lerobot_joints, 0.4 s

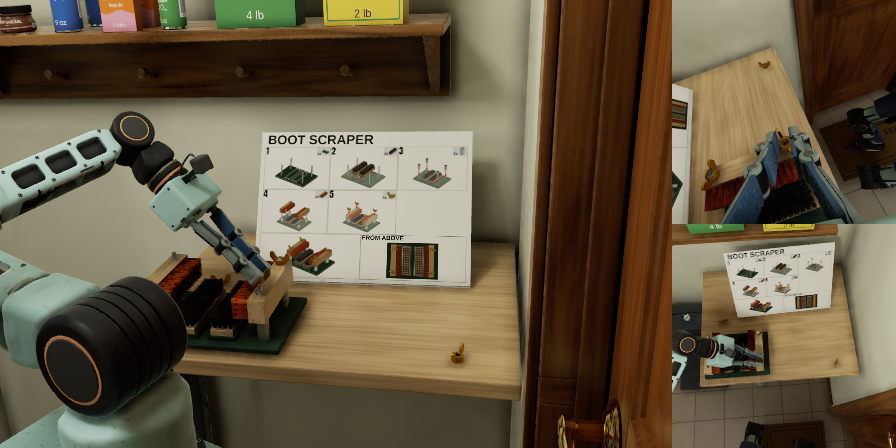R joints -94 86 -100 102 -137 -82 67, 430 157 959, 17 -67 -72, -97 -25 0, 17. Torso joints 294. Base. Camera -364 -527 1414, 78 52 -35, 54 -84 -5
{"j1.pos": -94.4, "j2.pos": 86.0, "j3.pos": -100.5, "j4.pos": 101.5, "j5.pos": -136.7, "j6.pos": -81.8, "j7.pos": 67.2, "grip.pos": 12, "t1.pos": 293.5, "forward.pos": 0.0, "left.pos": 0.0, "turn_left.pos": 0.0}

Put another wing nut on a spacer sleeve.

{"j1.pos": -94.6, "j2.pos": 86.9, "j3.pos": -99.1, "j4.pos": 102.3, "j5.pos": -135.2, "j6.pos": -80.8, "j7.pos": 67.8, "grip.pos": 6, "t1.pos": 293.6, "forward.pos": 0.0, "left.pos": 0.0, "turn_left.pos": 0.0}
